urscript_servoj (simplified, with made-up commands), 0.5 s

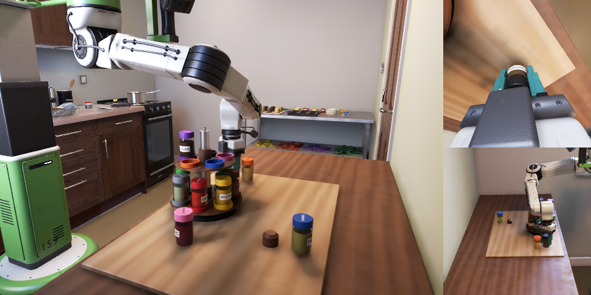R joints 12 82 -114 103 -103 69 41, 638 260 46, 0 0 -100, -81 58 0, 42. Torso joints 482. Base. Camera 1017 -684 386, -39 89 -24, 92 40 -1
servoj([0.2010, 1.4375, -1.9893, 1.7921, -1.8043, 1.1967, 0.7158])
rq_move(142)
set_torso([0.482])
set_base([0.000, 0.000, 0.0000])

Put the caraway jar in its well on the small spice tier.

servoj([0.2593, 1.5543, -1.9007, 1.9091, -1.6991, 1.2627, 0.7164])
rq_move(164)
set_base([0.000, 0.000, -0.0003])
